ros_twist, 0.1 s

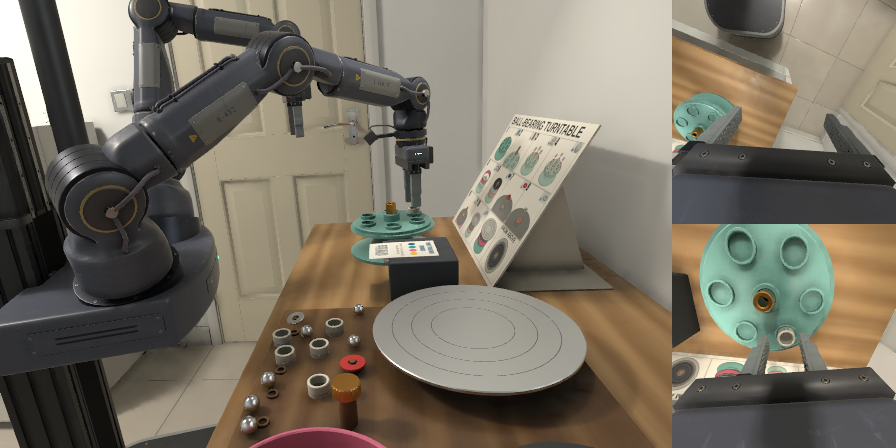R 619 28 108, 0 0 -100, 11 99 0, 40. L 402 264 266, 0 0 -100, 0 100 0, 110. Base. Camera 282 -843 329, 17 95 -28, 98 -20 -8

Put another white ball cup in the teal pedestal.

right_twist: {linear: {x: -0.129, y: -0.161, z: 0.083}, angular: {x: 0.00, y: 0.00, z: 0.00}}
right_gripper: {position: 0.040}
left_twist: {linear: {x: 0.000, y: 0.000, z: 0.000}, angular: {x: 0.00, y: 0.00, z: 0.00}}
left_gripper: {position: 0.110}
cmd_vel: {linear: {x: 0.000, y: 0.000}, angular: {z: 0.00}}
